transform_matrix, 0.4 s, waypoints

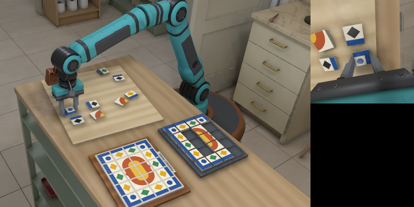R 878 -24 885, 0 0 -100, 98 -19 0, 44. Camera 1524 989 1824, -60 -53 -60, -71 70 9
matrix: 0.193 0.981 0.000 0.878 0.981 -0.193 0.004 -0.024 0.004 -0.001 -1.000 0.885; gripper: 0.044

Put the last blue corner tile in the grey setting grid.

matrix: 0.175 0.985 -0.001 0.874 0.985 -0.175 0.006 -0.017 0.006 -0.002 -1.000 0.915; gripper: 0.035
